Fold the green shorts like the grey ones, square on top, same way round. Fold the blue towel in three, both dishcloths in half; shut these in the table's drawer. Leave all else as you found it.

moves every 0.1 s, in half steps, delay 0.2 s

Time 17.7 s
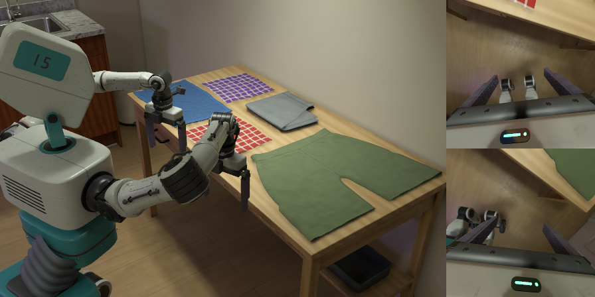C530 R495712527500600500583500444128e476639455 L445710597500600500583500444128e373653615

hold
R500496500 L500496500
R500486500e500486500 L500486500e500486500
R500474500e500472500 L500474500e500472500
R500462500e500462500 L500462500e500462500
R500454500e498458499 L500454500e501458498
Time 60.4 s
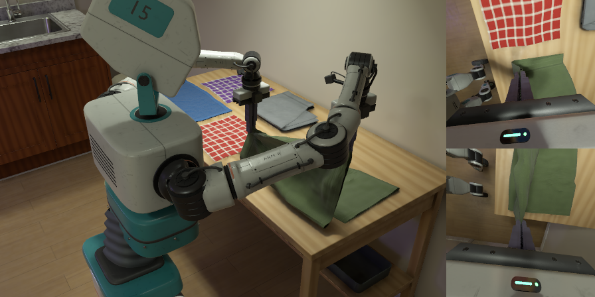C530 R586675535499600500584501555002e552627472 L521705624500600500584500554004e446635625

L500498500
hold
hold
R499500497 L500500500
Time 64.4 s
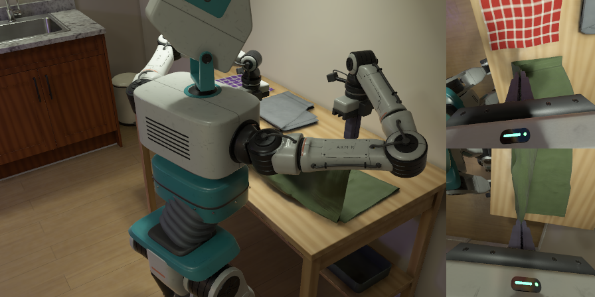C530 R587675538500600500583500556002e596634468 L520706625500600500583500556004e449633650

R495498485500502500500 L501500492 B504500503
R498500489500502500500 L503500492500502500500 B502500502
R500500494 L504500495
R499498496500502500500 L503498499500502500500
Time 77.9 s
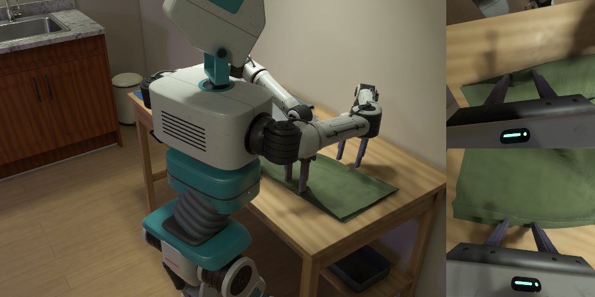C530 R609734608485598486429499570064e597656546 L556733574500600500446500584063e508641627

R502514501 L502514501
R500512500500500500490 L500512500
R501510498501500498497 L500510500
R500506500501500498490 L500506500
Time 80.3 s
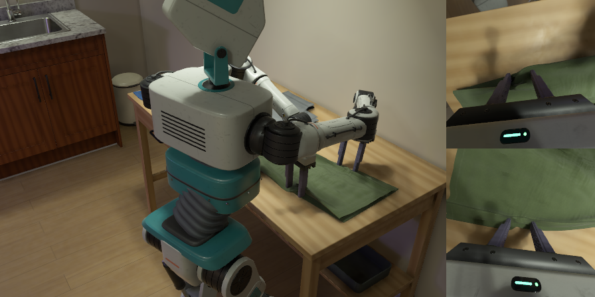C530 R609739608486598485428501570050e596659548 L556739575500600501446500584051e509644626

hold
R500506500502500501496 L501504498498500499495
hold
R500506500499500502497
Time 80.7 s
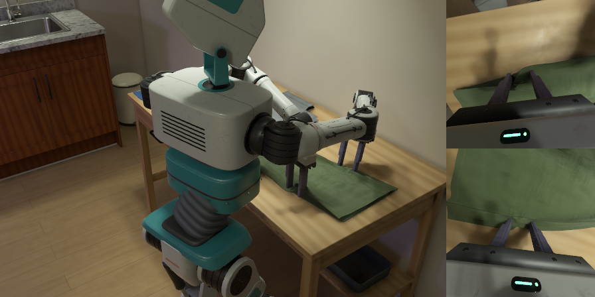C530 R609739608486598485428501570046e596659548 L556739574500600501446499584046e509644625

hold
R500506500500500500497 L500504500498500499495
hold
hold
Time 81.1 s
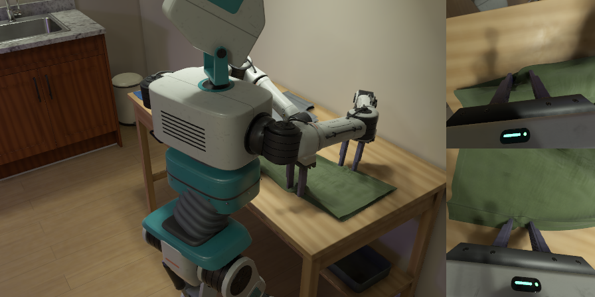C530 R609739608486598485428501570041e596659548 L556739574500600501446500584041e509644626

hold
R500504500501500503496 L500504500499500502495
hold
R500504500500502500497
R500506500500500500490
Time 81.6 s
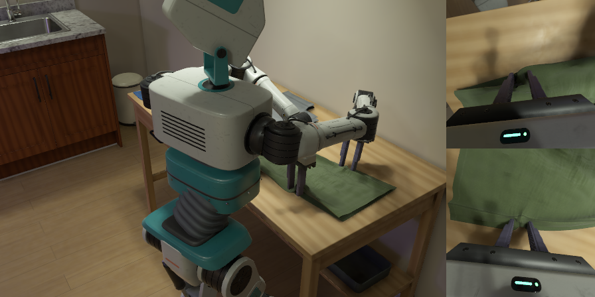C530 R609739608486598485428500570037e596659548 L556739575500600500446500584037e509644626

R500504500500500500497 L501504498498500499495
hold
hold
hold
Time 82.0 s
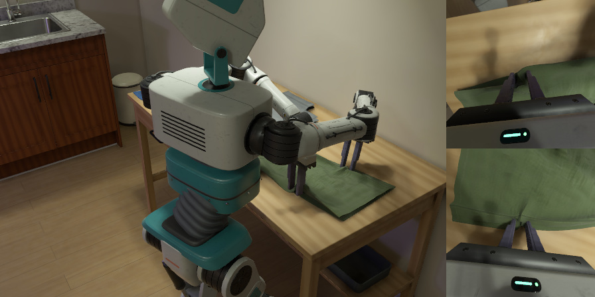C530 R609739608486598485429500570027e596659547 L556739575500600500446500584032e509644626

hold
hold
R500504500499500502496 L498504499500502500495
hold
hold
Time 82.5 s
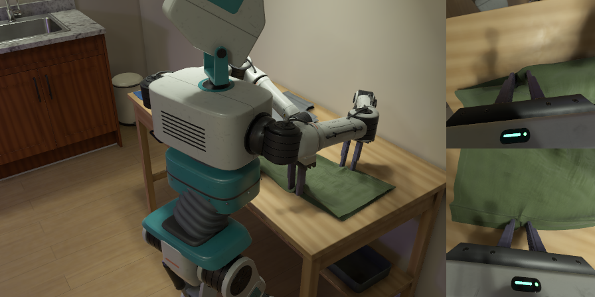C530 R609739608486598485429501570031e596659547 L556739575500600500446500584032e509644626

hold
hold
hold
R500504500502500501495 L501504498500500500495
hold
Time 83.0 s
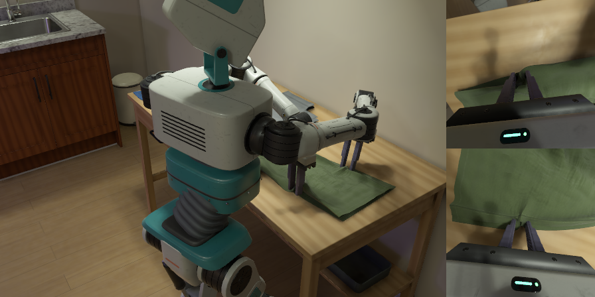C530 R609739608486598485429500570027e596659548 L556739574500600500446500584028e509644626

R500504500500500500500 L500504500
hold
R500504500500500500495 L500504500498500499495
hold
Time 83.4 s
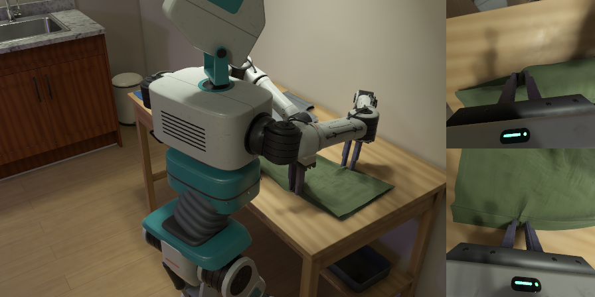C530 R609739608486598485429500570023e596659548 L556739574500600501446500584023e509644626

hold
L500504500499500502500
R500504500499500502495 L500504500499500502494
hold
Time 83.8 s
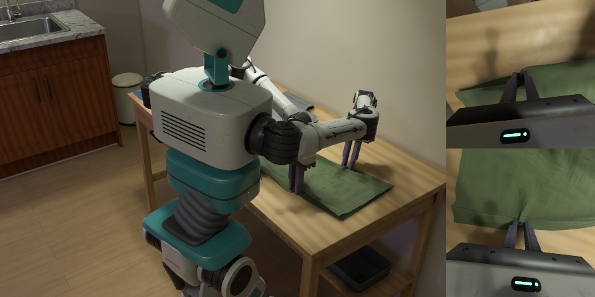C530 R609739608486598485429500570018e596659547 L556739574501600500446500584019e509644626

hold
hold
R500504500500500500496 L499504497500500500496
hold
